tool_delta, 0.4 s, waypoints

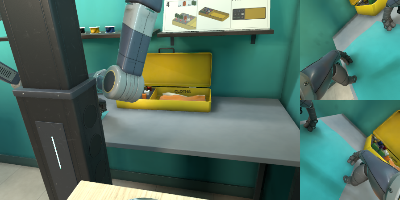R -283 464 900, -1 100 1, 15 0 99, 45, tips 15 17 125, 24 77 125, 6 77 125, -10 41 66, -22 39 59. L -484 465 954, 1 100 0, -37 0 -93, 45, tips 15 -17 125, 24 -77 125, 6 -77 125, -10 -41 66, -21 -39 60. Base. Camera 480, -2 39 92, 100 6 0

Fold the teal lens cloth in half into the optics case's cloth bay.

R499500503500500500480t500506500i500491500m500492500r500500500l500500500 L500501502500500500479t500494500i500509500m500506500r500500500l501500500 B500500500
